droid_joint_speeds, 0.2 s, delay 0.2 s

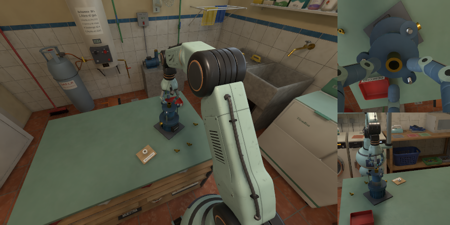R joints 3 36 72 0 69 -52, 595 -27 1087, -1 0 -100, 65 76 -1, 42, tips 0 -29 147, 25 15 146, -25 15 147. Torso joints 320. Base. Camera 45 182 1573, 66 -25 -71, -35 -94 0

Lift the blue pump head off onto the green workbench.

[0.00, 0.00, 0.00, 0.00, 0.00, 0.00, 0.70, 0.000, 0.000, 0.000, 0.000, 0.000, 0.000, 0.000, 0.000, 0.000, 0.000, 0.000, 0.000, 0.00]
